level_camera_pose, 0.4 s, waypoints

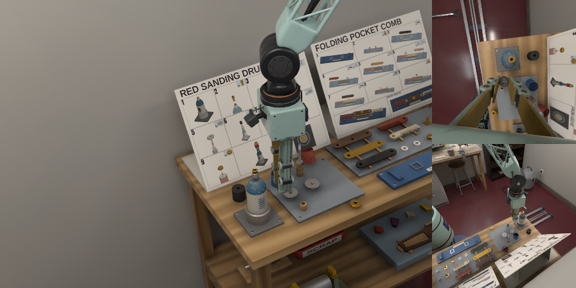R 81 878 1052, -1 100 0, -20 0 98, 27. Camera 994, -6 58 81, 100 10 0
R520719513499600500480500598027

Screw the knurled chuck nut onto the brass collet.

R521710513500600500429500570018
